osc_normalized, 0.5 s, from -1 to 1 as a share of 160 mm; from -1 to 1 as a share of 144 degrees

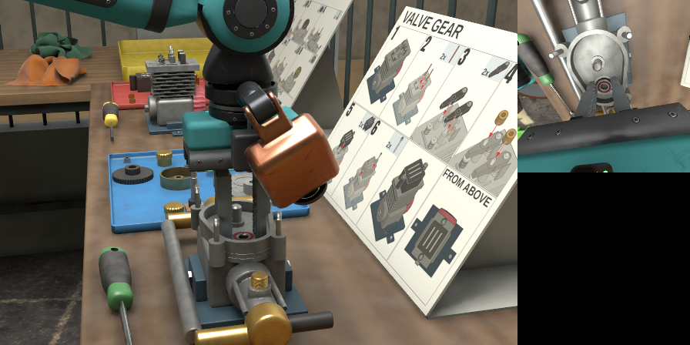R 501 7 85, 0 0 -100, 100 3 0, 24. Camera 395 -604 373, 19 92 -35, 98 -20 0

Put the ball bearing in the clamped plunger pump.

[0.001, 0.000, -0.003, 0.000, 0.000, 0.000, 0.29]
